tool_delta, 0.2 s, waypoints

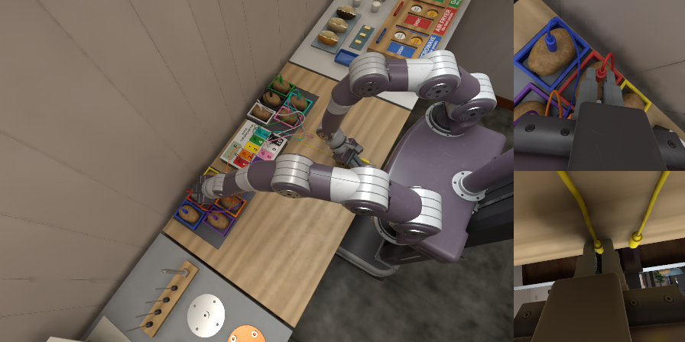R 278 998 411, 58 72 -38, 56 -1 83, 12. L -336 920 307, -65 74 15, 5 -16 99, 11. Base. Camera 1017, -11 92 38, 99 12 0

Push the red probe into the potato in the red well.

R501501501500500500488 L496502502499504516490
